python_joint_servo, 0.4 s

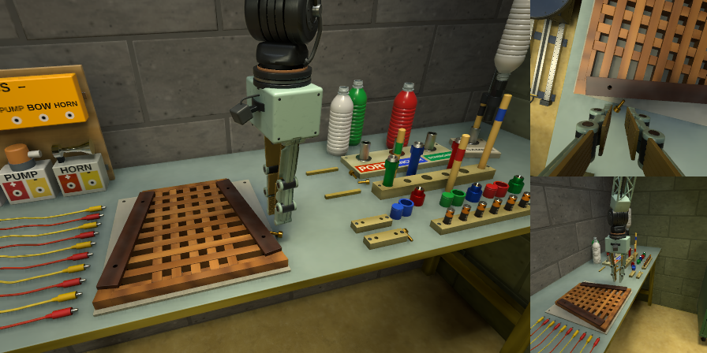R joints 41 53 102 2 25 41, 624 -511 73, 0 1 -100, 99 11 1, 24. Torso joints 221. Base. Camera 152 -356 429, 84 -23 -50, -27 -96 -2
arm.servo_j([0.716, 0.933, 1.781, 0.031, 0.434, 0.714])
arm.gripper.move(0.024)
torso.move(0.221)
base.move(0.000, 0.000, 0.000)

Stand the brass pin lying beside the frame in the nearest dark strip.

arm.servo_j([0.722, 0.972, 1.770, -0.009, 0.397, 0.860])
